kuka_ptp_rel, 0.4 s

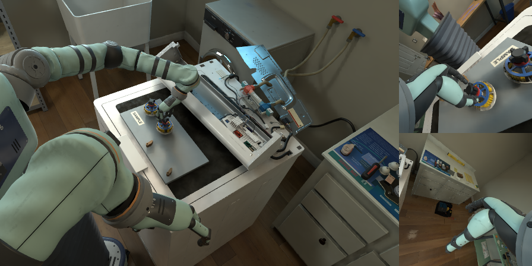R joints 119 67 -80 100 -117 100 -152, 469 -161 529, 0 0 -100, 100 0 0, 81, tips 13 -10 103, 18 89 104, 3 90 105. L joints 34 64 -39 64 148 -129 -86, 370 452 90, 0 0 -100, 68 73 0, 23, tips 15 -16 105, 13 -65 105, 6 -36 59. Torso joints 434. Base. Camera 479 -320 969, 3 63 -77, 99 9 11

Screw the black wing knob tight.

R: PTP_REL {A1 0.00, A2 0.06, A3 0.01, A4 0.05, A5 0.01, A6 0.00, A7 0.00}
L: PTP_REL {A1 2.20, A2 5.16, A3 -1.45, A4 5.35, A5 6.76, A6 -2.26, A7 5.19}
L: GRIP(40.6)
L: SET_thumb({thumb_x -0.6, thumb_y 13.7, thumb_z 0.0})
L: SET_index({index_x 0.0, index_y -13.0, index_z 0.0})
L: SET_middle({middle_x 0.0, middle_y 0.5, middle_z 1.0})
